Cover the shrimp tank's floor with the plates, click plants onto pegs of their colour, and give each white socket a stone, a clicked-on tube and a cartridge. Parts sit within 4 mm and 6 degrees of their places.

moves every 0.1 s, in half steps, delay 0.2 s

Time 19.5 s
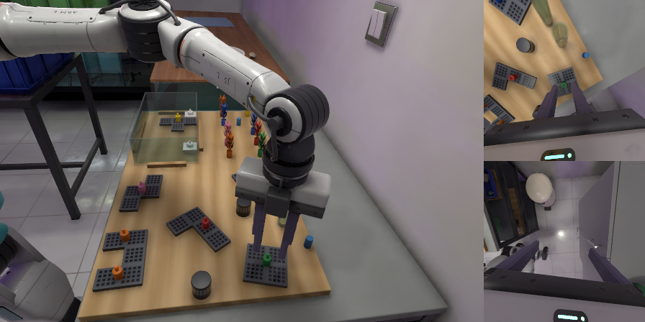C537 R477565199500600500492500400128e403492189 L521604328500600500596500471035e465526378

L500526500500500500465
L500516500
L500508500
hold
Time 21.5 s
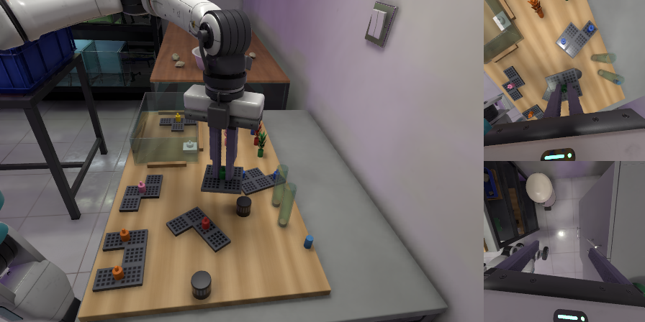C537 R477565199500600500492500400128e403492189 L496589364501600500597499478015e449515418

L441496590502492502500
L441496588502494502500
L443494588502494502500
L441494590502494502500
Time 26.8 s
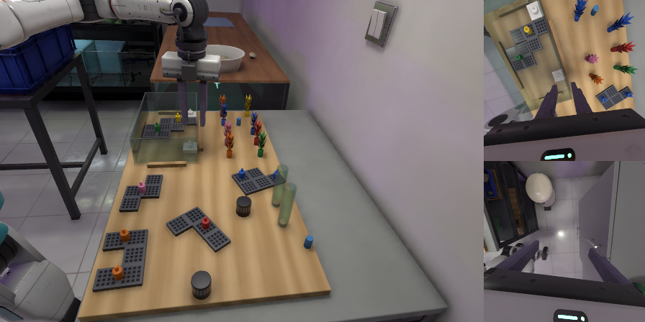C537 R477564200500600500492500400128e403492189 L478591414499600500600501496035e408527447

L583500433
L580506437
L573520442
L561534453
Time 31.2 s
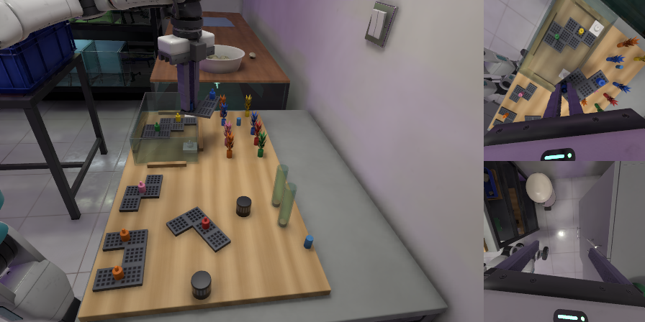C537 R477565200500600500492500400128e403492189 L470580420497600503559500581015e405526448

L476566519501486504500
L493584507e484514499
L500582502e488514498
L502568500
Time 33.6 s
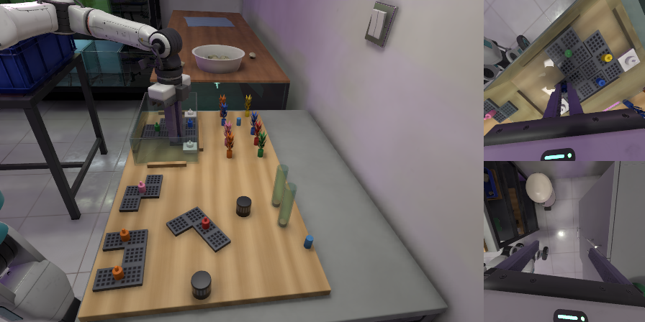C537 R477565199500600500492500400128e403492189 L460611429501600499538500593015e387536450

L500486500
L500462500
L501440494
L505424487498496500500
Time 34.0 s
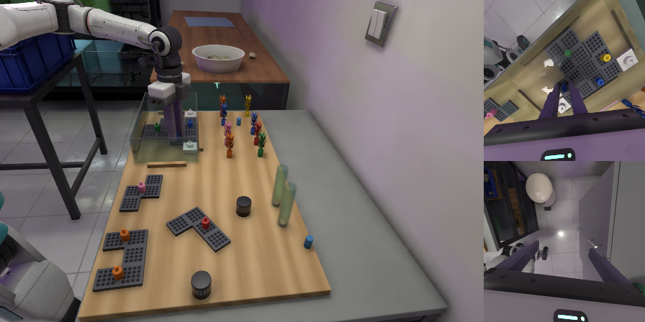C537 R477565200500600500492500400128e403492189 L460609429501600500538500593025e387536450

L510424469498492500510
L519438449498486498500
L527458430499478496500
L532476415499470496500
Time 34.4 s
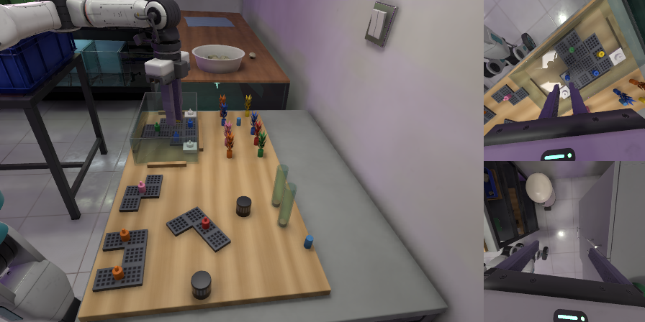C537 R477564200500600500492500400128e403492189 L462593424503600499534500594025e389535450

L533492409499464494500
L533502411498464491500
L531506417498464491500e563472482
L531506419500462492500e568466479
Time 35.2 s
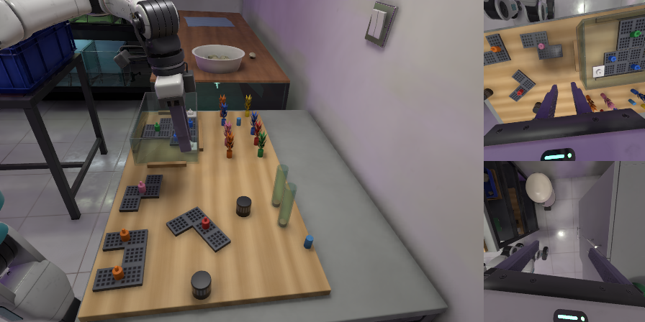C537 R477565199500600500492500400128e403492189 L476590387514599503483499599035e416522444

L531506421502464492500
L531508417502462492500
L532508415502464492500
L532510413504468493500e574480409
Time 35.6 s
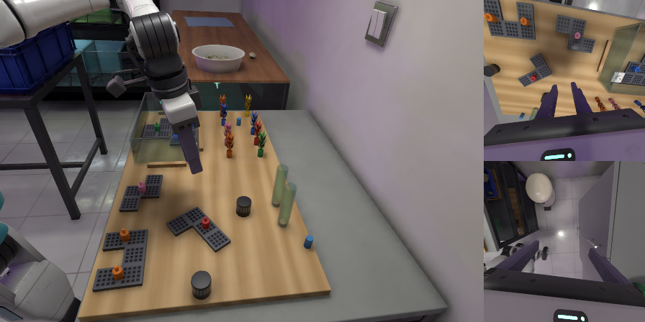C537 R477565199500600500492500400128e403492189 L483592370518598509456499590035e435516432

L528520422503474495500
L520534441501480496500
L512540464501488496500
L506536483
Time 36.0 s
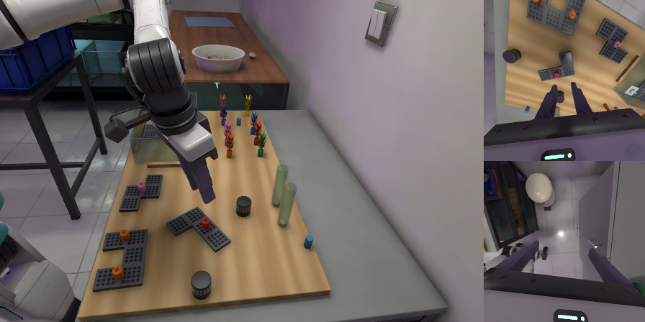C537 R477565199500600500492500400128e403492189 L489596352519597516437499578035e452513412

L503526495
L502514500498500500500
hold
hold
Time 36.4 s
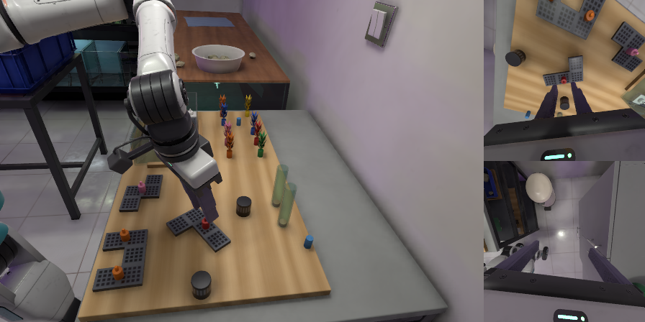C537 R477564199500600500492500400128e403492189 L490603349520597517434500575035e456516406

hold
hold
L500520500
L498540500
L498542500
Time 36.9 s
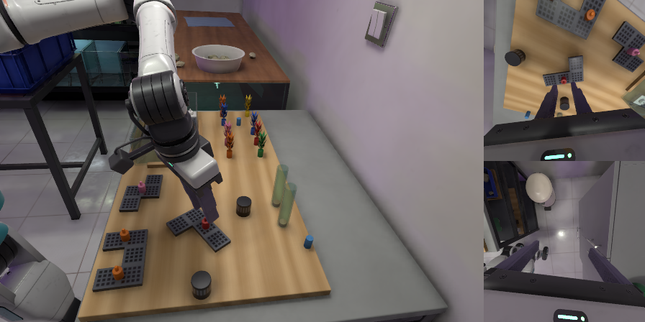C537 R477564199500600500492500400128e403493189 L491603349520597517434500575035e456517406

L500528500500500500465
L500516500
L500508498
hold
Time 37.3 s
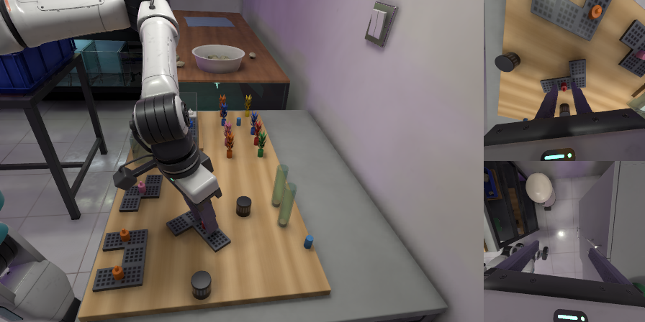C537 R477565199500600500492500400128e403493189 L490611349519597517434500575035e457521405

L500502500
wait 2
L500478500
L500452502
L496432509500498500500e484458517
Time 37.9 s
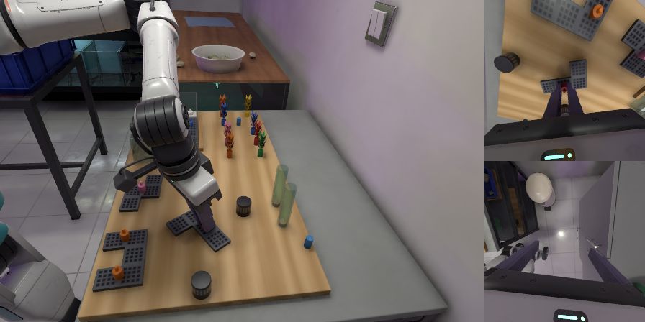C537 R477565199500600500492500400128e403493189 L491611349520597517434500575014e458521405

L492424521500496500500e479458524
L486428540500494500500e470466539
L480442559500490502500
L472456578502486502500
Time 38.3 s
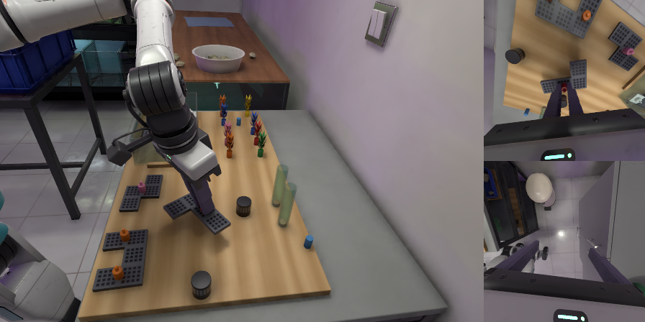C537 R477564199500600500492500400128e403492189 L490598351520597517433501574014e454514409

L467470589502482500500
L466482597502478500500
L465490599502476500500
L463492599502474500500
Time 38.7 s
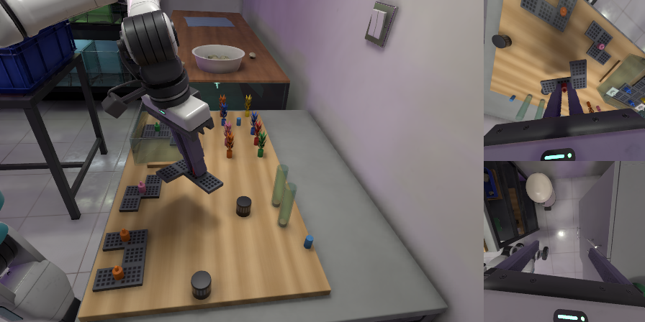C537 R477565199500600500492500400128e403492189 L485588364518597518428500569014e443511423

L463492601502472500500
L463492601502472502500
L463494599502472502500
L463492599502472500500
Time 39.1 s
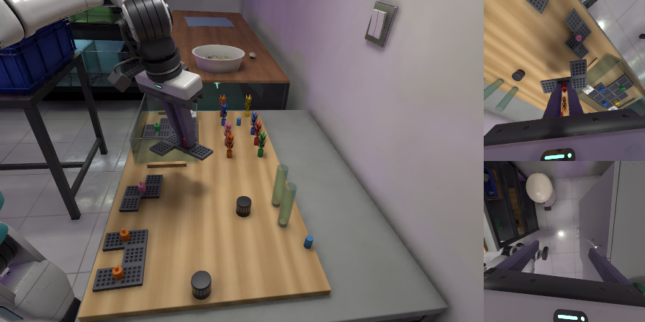C537 R477565199500600500492500400128e403493189 L475585389514597522414501552014e427516438

L463492599502472500500
L465492599502472500500
L465492601502472500500
L463492601502472500500
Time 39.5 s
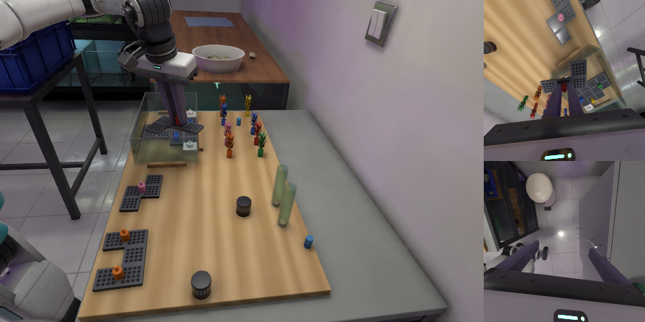C537 R477565199500600500492500400128e403493189 L467584411509597524405500532014e408525447

L463492599502472500500
L463492599502474500500e447540499
L463494599502476500500
L466500597502476500500
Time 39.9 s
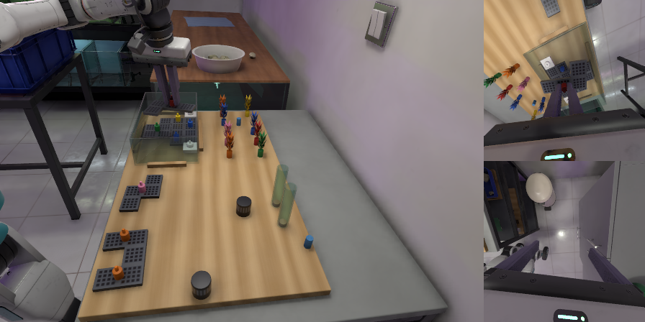C537 R477564200500600500492500400128e403493189 L459582433503597525401500511014e392534450

L464508595502478500500e456502497
L471522584502484500500e456490497
L475536570502488500500e462494496
L483552552502492500500
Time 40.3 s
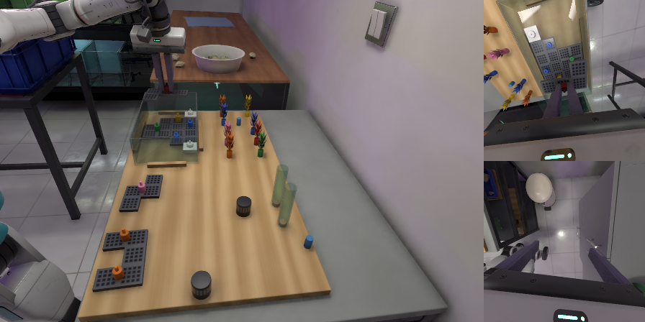C537 R477565200500600500492500400128e403493189 L450582454498597525400500493014e381539449

L489564534502494498500
L494566517
L497562505
L500546500
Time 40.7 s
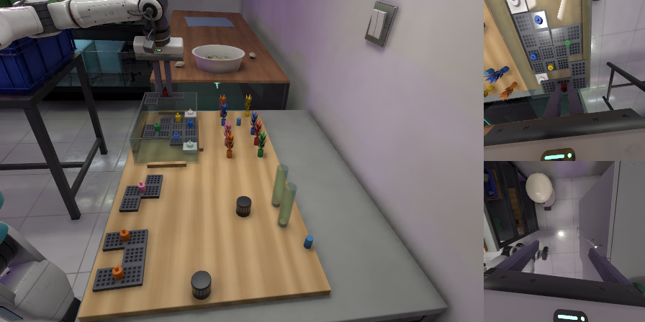C537 R477565200500600500492500400128e403492189 L446593466496597526401500486014e374539448

L500530498
L500516498e500504500
Le500506500
hold
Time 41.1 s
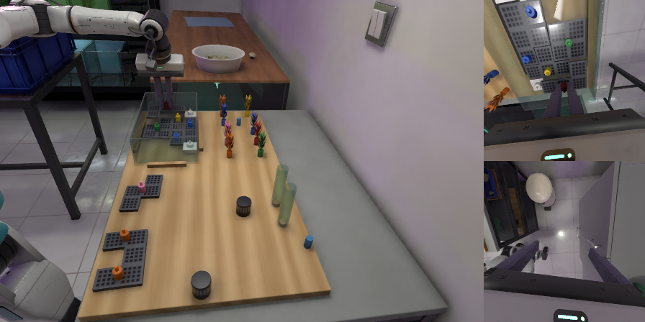C537 R477565199500600500492500400128e403492189 L446604467496596526401500486014e373538448

hold
hold
L497512504
L495522505
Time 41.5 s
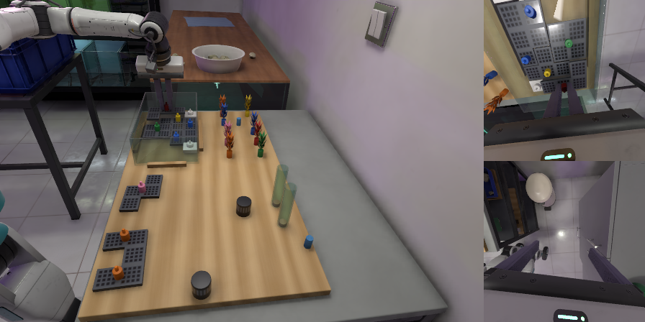C537 R477564200500600500492500400128e403493189 L446605466497596526401500486014e373539448

L495526503
L498522502
L498512500
L500504500
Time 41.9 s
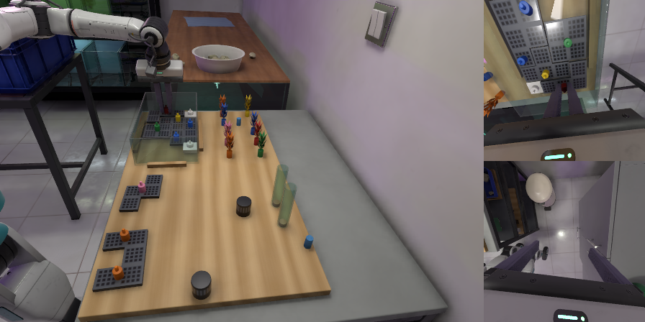C537 R477564200500600500492500400128e403493189 L445609467497596526401500486014e372539448

hold
hold
hold
L500500500500500502511
hold
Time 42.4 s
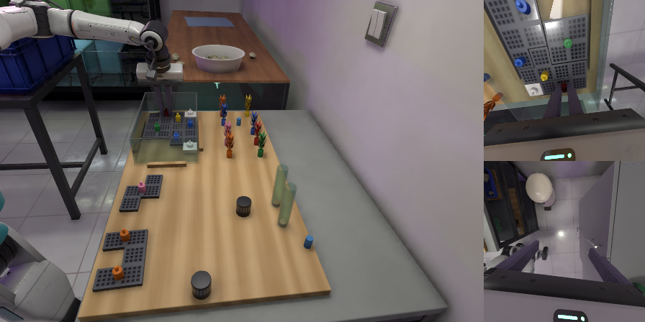C537 R477565199500600500492500400128e403493189 L445610467497596526401500486014e372539448

hold
hold
L500486498
L501464496
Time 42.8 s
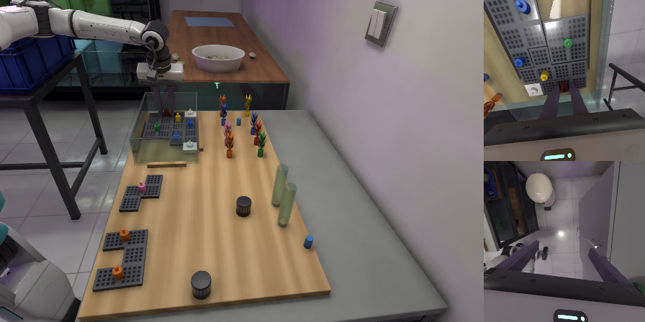C537 R477565199500600500492500400128e403493189 L445610467496596526401499486025e373539448

L500448480496500499500e498510498
L501442455492502498500
L504450429488504498500
L505468405484506499500
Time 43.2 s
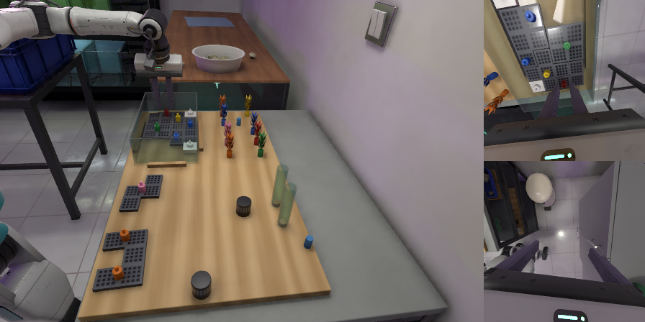C537 R477564200500600500492500400128e403492189 L445602464497597524401500486025e372540448

L508480391480506500500
L507486387478506499500e518502504
L507486385476508499500e518504504
L507486385474508499500e524500503
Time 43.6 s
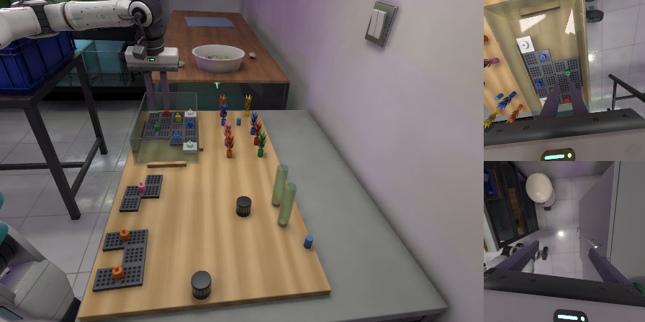C537 R477565199500600500492500400128e403492189 L446595443499599512400500491025e374539448

L507486385472508498509e524496503
L506486383471508500500e528496504
L506486383471508500500
L507486385471508500500
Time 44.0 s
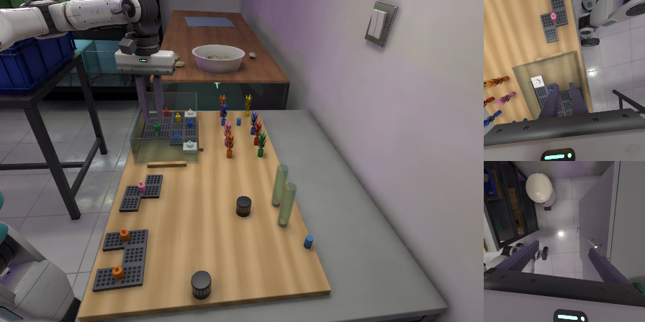C537 R477564199500600500492500400128e403492189 L448592418500600493400500497025e378539449

L507488385473508501500
L507490385475508501500
L505504395477506501500
L504520409482504500500
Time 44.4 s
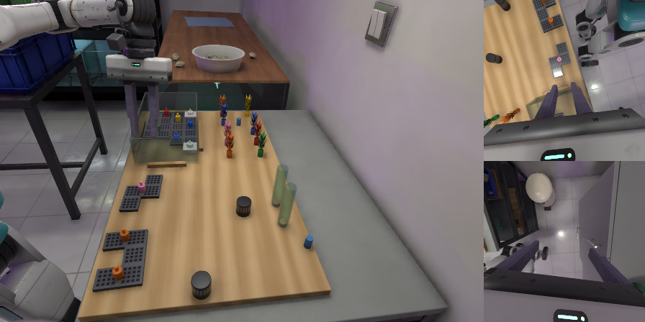C537 R477565199500600500492500400128e403492189 L449589393499597475400500503034e386536450

L504538429486502499500
L503552454492502500500
L501552474
L502542490496500499500
